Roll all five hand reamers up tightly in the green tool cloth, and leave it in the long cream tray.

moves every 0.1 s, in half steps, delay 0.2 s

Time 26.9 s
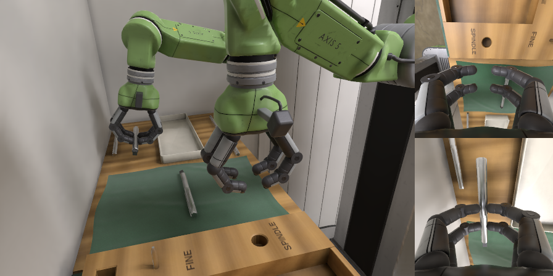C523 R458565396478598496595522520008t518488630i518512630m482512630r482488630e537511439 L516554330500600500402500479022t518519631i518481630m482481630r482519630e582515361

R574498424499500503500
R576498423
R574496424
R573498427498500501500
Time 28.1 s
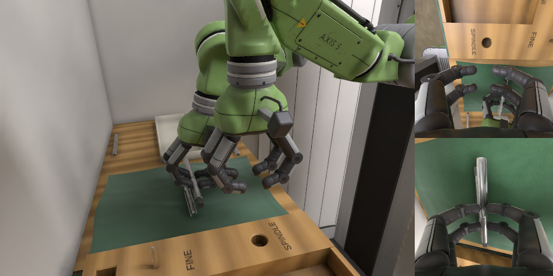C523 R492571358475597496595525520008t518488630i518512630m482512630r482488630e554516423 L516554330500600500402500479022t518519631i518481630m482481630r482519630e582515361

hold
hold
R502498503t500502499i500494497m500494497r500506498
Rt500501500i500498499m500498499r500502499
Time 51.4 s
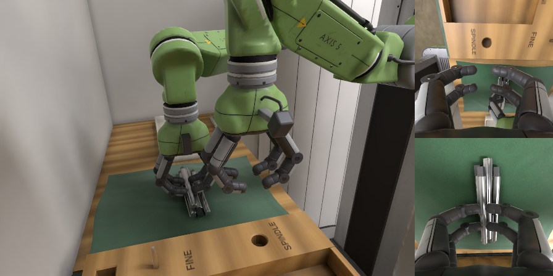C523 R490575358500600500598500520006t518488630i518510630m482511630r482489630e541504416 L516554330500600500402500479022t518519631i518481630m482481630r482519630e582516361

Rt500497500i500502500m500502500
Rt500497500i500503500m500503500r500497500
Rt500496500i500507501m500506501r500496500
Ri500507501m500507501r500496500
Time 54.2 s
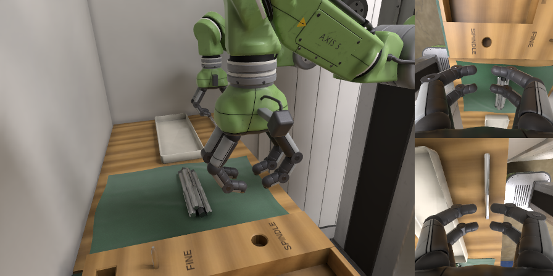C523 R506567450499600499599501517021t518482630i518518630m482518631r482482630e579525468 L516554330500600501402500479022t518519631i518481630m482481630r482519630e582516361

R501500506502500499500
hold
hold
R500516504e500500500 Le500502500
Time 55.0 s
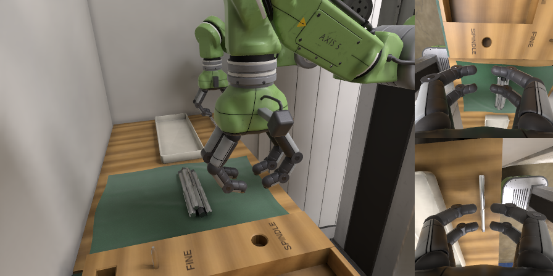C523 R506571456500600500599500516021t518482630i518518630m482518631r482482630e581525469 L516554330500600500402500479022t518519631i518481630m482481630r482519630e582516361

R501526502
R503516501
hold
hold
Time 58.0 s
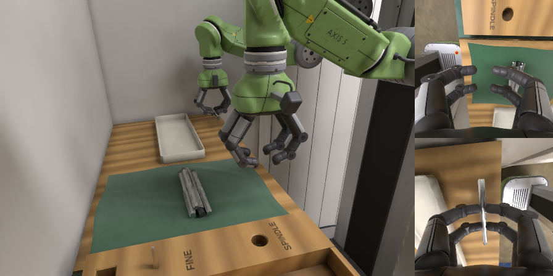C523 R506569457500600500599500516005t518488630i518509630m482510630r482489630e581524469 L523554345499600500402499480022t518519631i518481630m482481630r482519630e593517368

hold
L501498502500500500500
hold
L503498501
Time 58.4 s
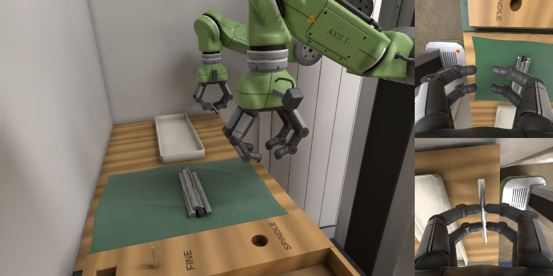C523 R506565457500600500599500516005t518488630i518509630m482510630r482489630e580522469 L525554350500600500402500479022t518519631i518481630m482481630r482519630e594517369

hold
B502504500
B508515500
B515529500
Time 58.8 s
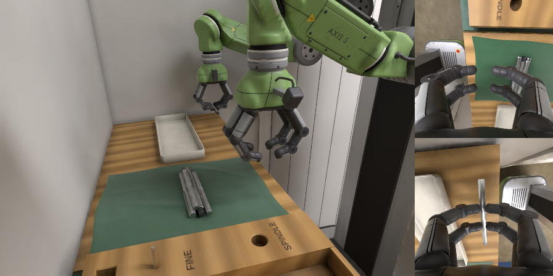C523 R506565457500600500599500516005t518488630i518509630m482510630r482489630e580522469 L525553350500600500402500479022t518519631i518481630m482481630r482519630e594517369

B520540501
B522543501
B521539501
B515528501
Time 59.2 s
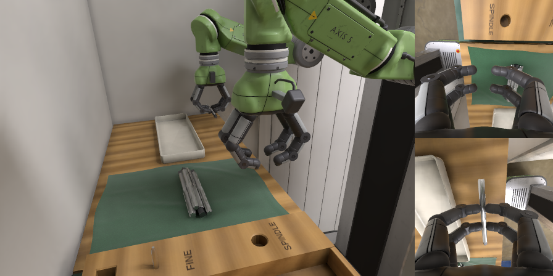C523 R503565447500600499599500516005t518488630i518509630m482510630r482489630e577522457 L522553340500600499402500479022t518519631i518481630m482481630r482519630e591517358

B506513500
hold
hold
hold
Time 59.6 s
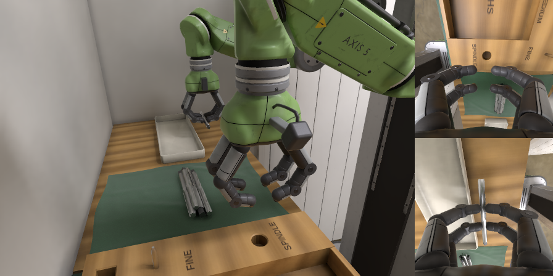C523 R498565430500600501599500516005t518488630i518509630m482510630r482489630e573522444 L517554323500600501402501479022t518519631i518481630m482481630r482519630e588517345

hold
hold
hold
hold
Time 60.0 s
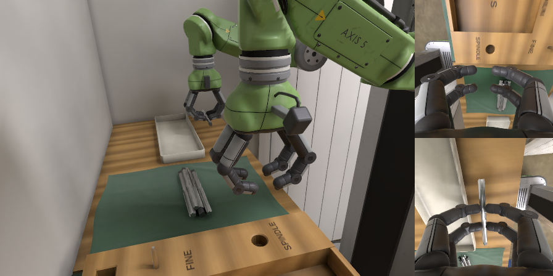C523 R500565434500600499599500516005t518488630i518509630m482510630r482489630e573522445 L519553327500600500402500479022t518519631i518481630m482481630r482519630e588517345

hold
hold
hold
R499498475499500503500
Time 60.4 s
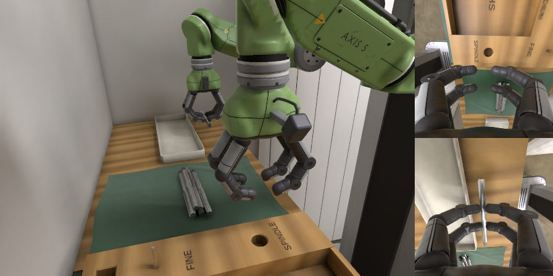C523 R499565432500600500599500516005t518488630i518509630m482510630r482489630e573522444 L518554325500600500402500479022t518519631i518481630m482481630r482519630e588517345

R497496446500498507500
R498496420498498513500
R497496404496498514500
R496494394495498515500m500492496
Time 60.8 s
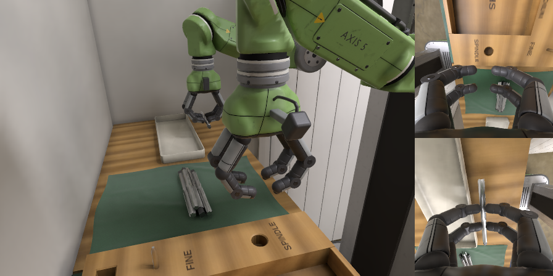C523 R499565428498600500599502516005t518488630i518509630m482510630r482489630e573523444 L518553326500600500402500479022t518519631i518481630m482481630r482519630e588517345

R495494392496496516500
R495496389496496516500
R494494390496498516500
R494494390496498516500
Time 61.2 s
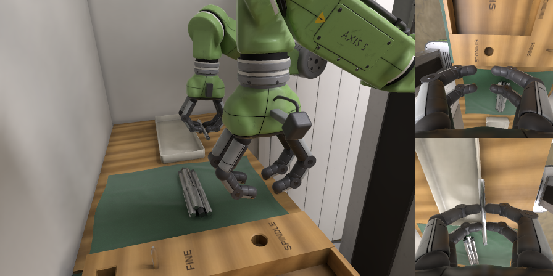C523 R497564406487599498597513518005t518488630i518509630m482510630r482489630e570527440 L518553326500600500402500479022t518519631i518481630m482481630r482519630e588517345

R496494391494496517500
R495494389493496516500
R496496394495498515500
R494502406495498515500
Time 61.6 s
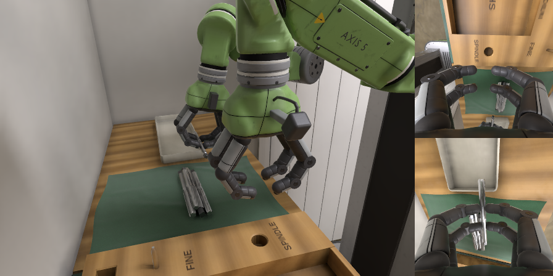C523 R495564383476597496595524520005t518488630i518509630m482510630r482489630e566529432 L518554325500600500402500479022t518519631i518481630m482481630r482519630e588517345

R497512423496496514500
R500524452496498509500
R500534477
R499538494
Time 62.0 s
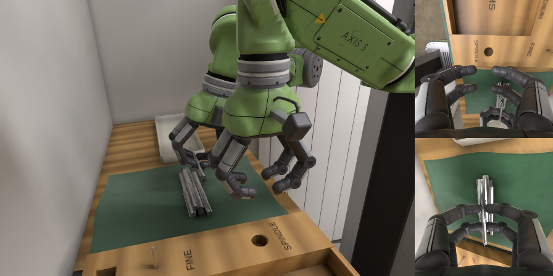C523 R494564364468594493592533521005t518488630i518509630m482510630r482489630e562529423 L518554325500600500402500479022t518519631i518481630m482481630r482519630e588517345

R501536502
R502520503
R501506502
hold
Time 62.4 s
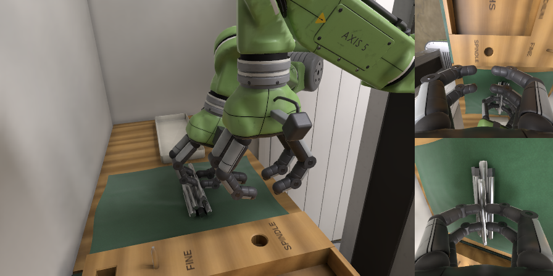C523 R494572359465593492591536521005t518488630i518509630m482510630r482489630e563532422 L518553325500600500402500479022t518519631i518481630m482481630r482519630e588517345

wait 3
Rt500502499i500497498m500496498r500504498
Rt500501500i500499500m500499500r500501500
Rt500499500i500501500m500501500r500499500
Rt500498500i500502500m500502500r500498500
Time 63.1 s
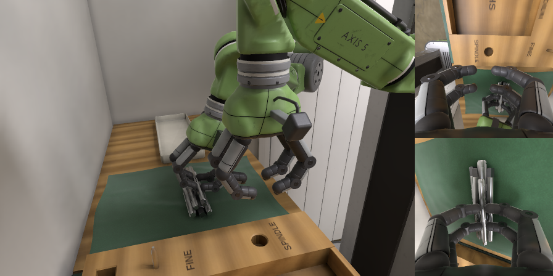C523 R493573359465593492591536521005t518488630i518509630m482510630r482489630e563532422 L518554325500600500402500479022t518519631i518481630m482481630r482519630e588517345

Rt500497499i500502499m500502499r500498499
Rt500495500i500506500m500506500r500495500
Rt500495500i500507500m500507500r500494500
Rt500496501i500506501
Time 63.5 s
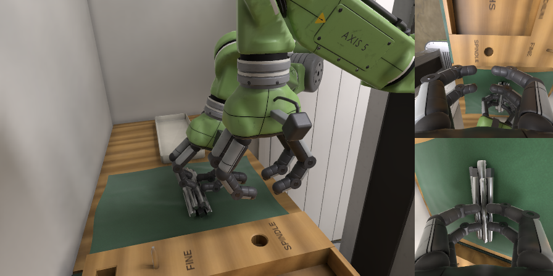C523 R493573359465593492591536521008t518487630i518511630m482512630r482488630e563532422 L518553325500600500402500479022t518519631i518481630m482481630r482519630e588517345

hold
hold
R501488502 L504500507
R502470503 L507500519
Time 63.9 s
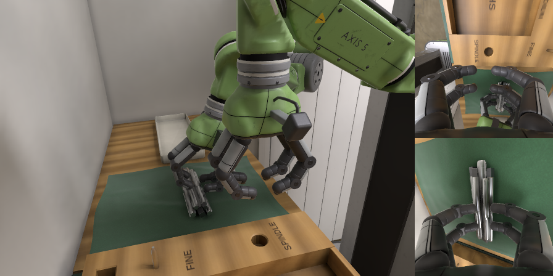C523 R493573359465593492591536521021t518481630i518518630m482519630r482482630e563532422 L518554325500600500402500479022t518519631i518481630m482481630r482519630e588517345

R508456509501500497500 L510500533
R518454519502500492500 L513502546
R535466535504500484500e499490503 L515512554e522506510
R550484554506502475500e500496504 L515524558e525508511
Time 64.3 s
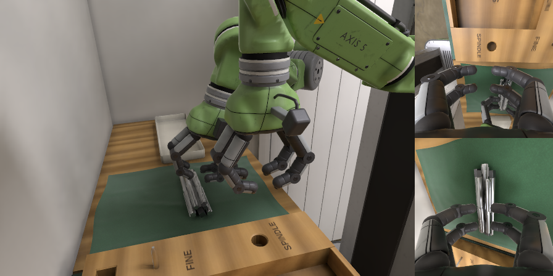C523 R494567360466594492592535521022t518481630i518519631m482519630r482482630e563530422 L520554330500600500402500479022t518519631i518481630m482481630r482519630e590518346

R560498567508502470500 L515536554e526512508
R562504570507502468500e509492520 L513548546e525518506
R562508566507502468500 L510550536
R558518556507502473500 L510546529
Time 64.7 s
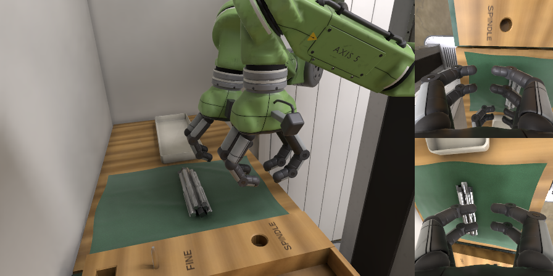C523 R505564371483598496596517521022t518481630i518519631m482519630r482482630e564529426 L522560341500600500402500479022t518519631i518481630m482481630r482519630e595520348

R548524542505500481500 L508534521
R534530522 L505524516
R521524508502500496500 L503514510
hold
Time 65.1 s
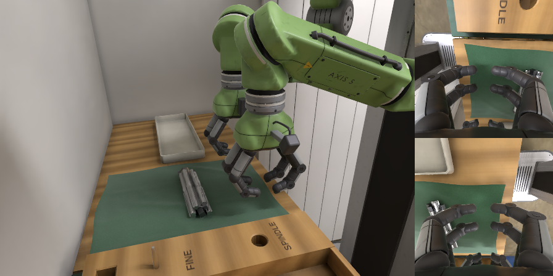C523 R517568382499600499598501521022t518481630i518519631m482519630r482482630e569529433 L524569347500600500402500479022t518519631i518481630m482481630r482519630e598525349

hold
R501500502
hold
R501506502 L503506501
R503518501 L501518502
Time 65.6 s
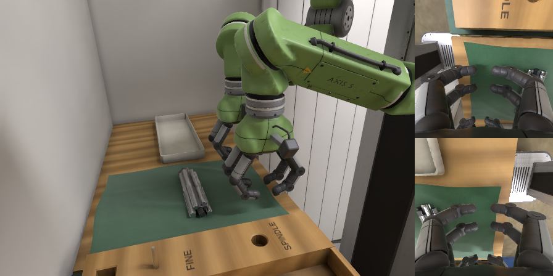C523 R518570382500600500598500521022t518481630i518519631m482519630r482482630e570531434 L524570347500600500402500479022t518519631i518481630m482481630r482519630e599526349

R502526499 L501526502
R502526499 L501526502
R503524501 L503522501
R502522503 L503520501
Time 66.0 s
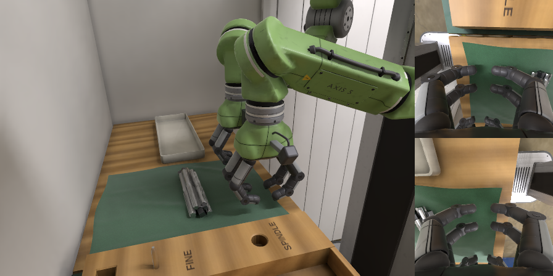C523 R518574382500600500598500521022t518481630i518519631m482519630r482482630e570532434 L524574348500600500402500479022t518519631i518481630m482481630r482519630e599527349

R501514502 L503516501
hold
R503504501
Rm500500501r500499501 Li500500501m500500501
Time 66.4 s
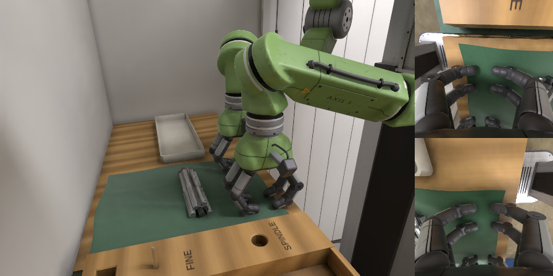C523 R518578382500600500598500521021t518481630i518519630m482519630r482482630e571534435 L524578348500600500402500479022t518519631i518481630m482481630r482519630e600529349

Ri500501501 Lr500500501
R500504500t500506501i500496501m500496501r500504501 L500502500t500495501i500504501m500504501r500496501
R497504499t500505501 L497502499t500495500
R496504500i500495500m500496500r500505500 L496504500i500505500m500505500r500495500
R496504500t500503500i500495500m500495500r500505500 L496504500t500497500i500505500m500505500r500495500
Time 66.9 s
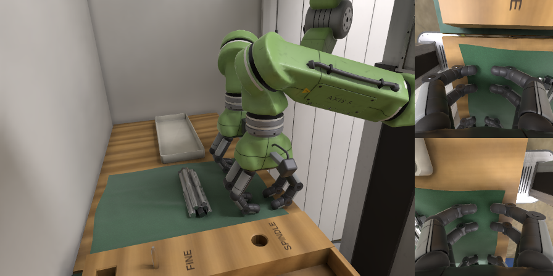C523 R518578382500600500598500521017t518484631i518517630m482517630r482483631e571534435 L524578348500600500402500479018t518517631i518483630m482483631r482518631e600529349

R496504500i500495500m500495500r500505500 L496504500i500505500m500505500r500495500
R494504501t500503500r500505500 L495502499t500498500i500504500m500504500r500495500
R494504501t500503500i500496500m500496500r500505500 L496502498t500497500i500504500m500504500r500495500
R496502500t500503501i500496501m500496501r500505501 L495502499t500497500i500504500m500504500r500495500
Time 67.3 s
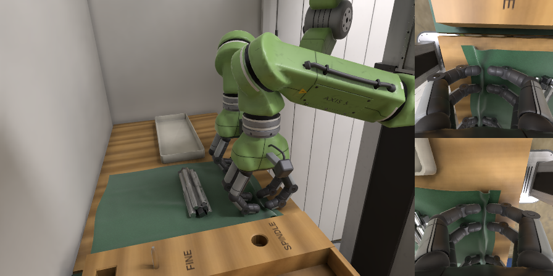C523 R517578382500600500598500521007t518488630i518511630m482511630r482488630e570534434 L522578347500600500402500479008t518512630i518489630m482488630r482512630e598529349

R498502501t500503501i500496501m500496501r500504501 Lt500497501i500504501m500504501r500495501
Rt500504501i500496501m500496501r500505501 Lt500497501i500504501m500504501r500495501
R501504502t500504500i500495500m500495500r500506500 Lt500496500i500504500m500505500r500495500
Rt500500499i500499499m500499499r500504499 Lt500495499i500506499m500500499r500499499
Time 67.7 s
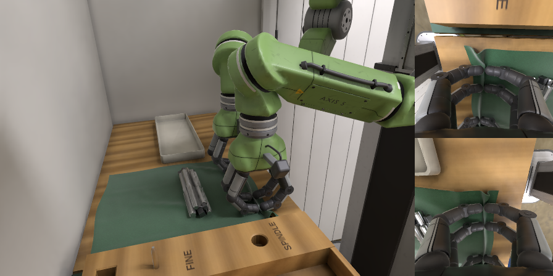C523 R516578381500600500598500521001t518492631i518508631m482508631r482493631e569534434 L521578347500600500402500479001t518509631i518492631m482491631r482508631e597529349

Rt500504497i500492496m500493496r500507496 Lt500499499i500502499m500502499r500498499
Rt500508494i500487492m500487492r500513491 Lt500496497i500508496m500508496r500492496
R501506502t500511493i500483490m500483490r500516489 Lt500492494i500513492m500513492r500487492
R506502503i500484490m500483490 L505502501t500490493i500516490m500516490r500484489
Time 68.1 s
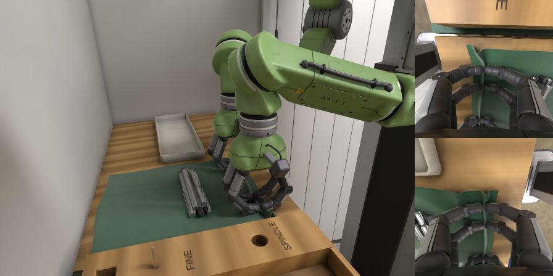C523 R516578381500600500598500521000t518492631i518508631m482509631r482494632e569534433 L521578347500600500402500479000t518508631i518492631m482491631r482507631e597529349

R512494505 L511494503
R519490505 L518490503
R527492507 L525490506
R524488505 L522488506
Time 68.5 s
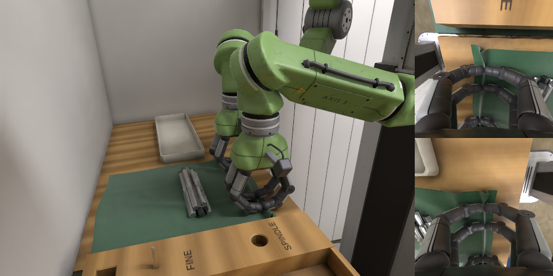C523 R517577382500600500598500521000t518493631i518507631m482507631r482494631e570534434 L523577347500600500402500479000t518508630i518494630m482492630r482506631e598529349

R508476502 L511480503
R486464496 L495470499
R469460495 L479468496
R456456491 L465462492
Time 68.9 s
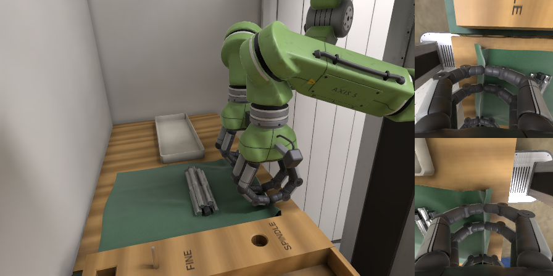C523 R520573382500600500598500521000t518493631i518507631m482507631r482494631e572533435 L526574348500600500402500479000t518508630i518494630m482492630r482506631e601528349

R450454490 L456458491
R445456488 L450458490
R440464489 L446464490
R437478488 L443476489
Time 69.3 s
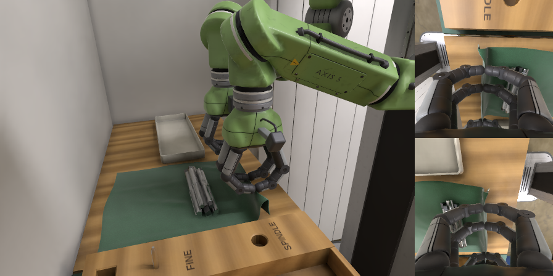C523 R510564380500600500598500521000t518493631i518507631m482507631r482494631e565527430 L518566346500600500402500479000t518508630i518494630m482492630r482506631e593524349

R437492488 L439488487
R443504489 L445500488
R453514491 L453510491r500485490
R461522493 L463516492
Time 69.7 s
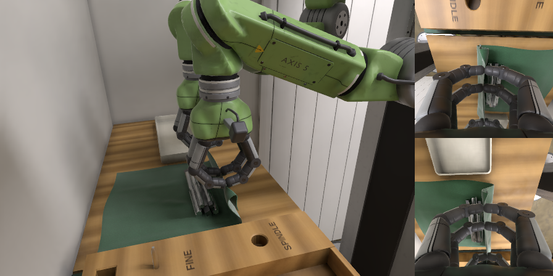C523 R496561378501600501598499521000t518493631i518507631m482507631r482494631e555522424 L505562344501600500402501479000t518508630i518494630m482492630r482506631e580520348

R466526494 L469522495
R466526494 L469526495
R466528494 L468526493
R466528494 L469524495
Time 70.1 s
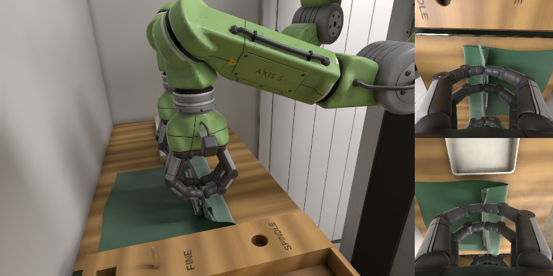C523 R488566376501600501598499521000t518493631i518507631m482507631r482494631e548522420 L497566342501600500402501479000t518508630i518493631m482492630r482506631e572521347

R471524494 L474524495
R479516496 L482514497
hold
R501500502 L501500502
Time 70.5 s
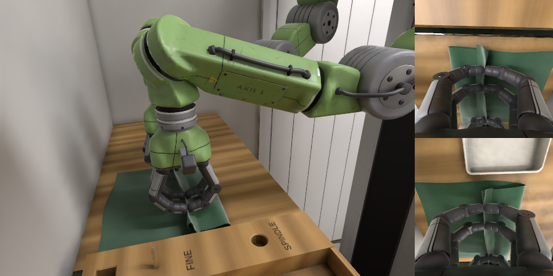C523 R481571374501600501598499521000t518493631i518507631m482507631r482494631e543523418 L490571341501600500402501479000t518508630i518493630m482492630r482506631e566522346

L503498501
hold
hold
hold
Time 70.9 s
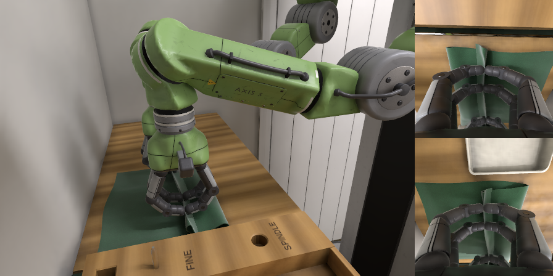C523 R480572374500600500598500521000t518493631i518507631m482507631r482494631e542523418 L489572340500600500402500479000t518508630i518493631m482492630r482506631e565522346

Rt500506495i500489493m500489493r500511492 Lt500494496i500511493m500511493r500489493
Rt500497498i500500497m500500497r500499497 Lt500502498i500500497m500500497r500501497
Rt500490500i500510499m500510499r500489499 Lt500510501i500490500m500491500r500511500
Rt500489501i500512500m500512500r500487500 Lt500511501i500488500m500488500r500513500
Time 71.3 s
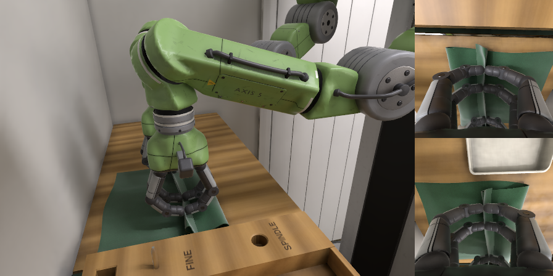C523 R480572374500600500598500521000t518492630i518507631m482507631r482494631e542523418 L489572340500600500402500479000t518508630i518493631m482492630r482506631e565522346

Rt500491501i500512501m500512501r500488501 Li500488501m500488501r500513501
Ri500506501m500506501r500494501 Li500494501m500494501r500506501
Rt500499500m500502501 Li500498500
hold
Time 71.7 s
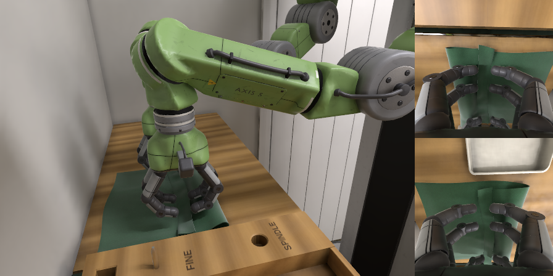C523 R480572374500600500598500521021t518481631i518518630m482519630r482481630e542523418 L489572340500600500402500479021t518519631i518482630m482481630r482519630e565522346

R503484501m500499500 L501482502t500499500m500501500
R501466502 L501464502
R487456498 L486456499
R471456494 L465458492
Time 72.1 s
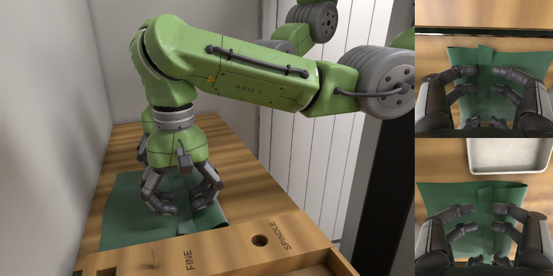C523 R480570374500600500598500521022t518481631i518519630m482519631r482481631e542523418 L489569340500600500402500479022t518519631i518481630m482480631r482520631e565522346

R447474489e456444480 L439474487e467482496
R427500487 L421498484e424466489
R424518484 L416516484
R435530487 L425528486
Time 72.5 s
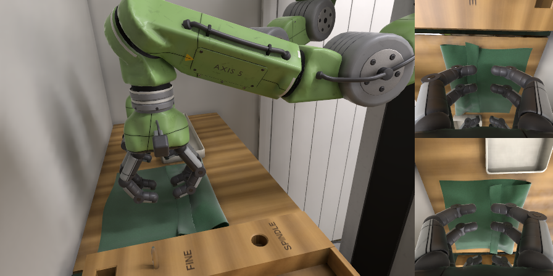C523 R472563372500600500598500521022t518481631i518519630m482519631r482481631e537515415 L480563338500600500402500479022t518519631i518481630m482481631r482520631e558517345

R453526491 L446528490
R472522496 L468522493
R488512500 L487512498
R498504501 L498504501
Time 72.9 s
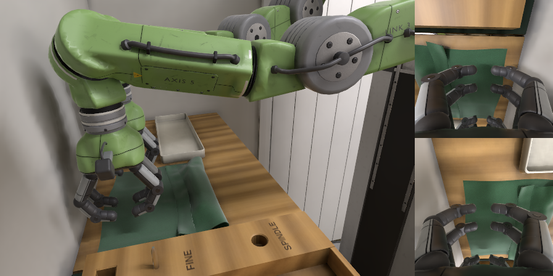C523 R459569369501600501598499521022t518481631i518519630m482519631r482481631e525508410 L465569335501600500402501479022t518519631i518481630m482481631r482520631e543511343

hold
hold
R501514502 L502514499
R501526502 L502526499
